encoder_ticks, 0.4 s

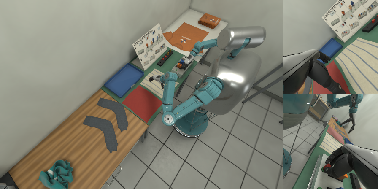R joints 41 55 -53 135 67 -59 -10, 338 -114 82, 2 8 -100, 26 96 8, 9, tips 15 34 124, 24 56 125, 6 58 126. L joints 35 55 -25 140 42 -96 52, 425 259 158, 0 0 -100, -100 0 0, 96, tips 15 12 123, 21 -106 124, 4 -106 125. Torso joints 286. Base. Camera 141 807 1064, 31 -37 -87, -78 -62 -1
2510,2679,1450,3581,2805,1375,1932,9,15,34,124,24,56,125,6,58,126,2444,2678,1769,3640,2522,955,2637,96,15,12,123,21,-106,124,4,-106,125,286,0,0,2048

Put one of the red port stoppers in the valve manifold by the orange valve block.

2501,2677,1445,3574,2797,1384,1925,0,15,36,123,23,55,124,6,57,125,2444,2678,1769,3640,2522,955,2637,96,15,12,123,21,-106,124,4,-106,125,286,0,0,2048
